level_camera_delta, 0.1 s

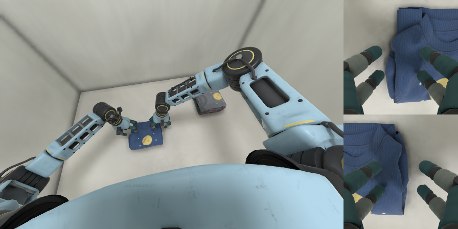R -71 625 287, -15 99 -4, 97 16 20, 45, tips 18 -31 131, 19 30 131, -19 31 131, -19 -30 130. L -241 625 252, 16 99 3, 97 -16 20, 46, tips 18 31 131, 19 -31 131, -19 -31 131, -19 31 131. Base. Camera 1480, 0 87 50, 100 0 0

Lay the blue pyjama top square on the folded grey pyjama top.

R499513500500500502501t500500500i500500500m500501500r500500500 L501513501500500499501t500500500i500500500m500500500r500500500
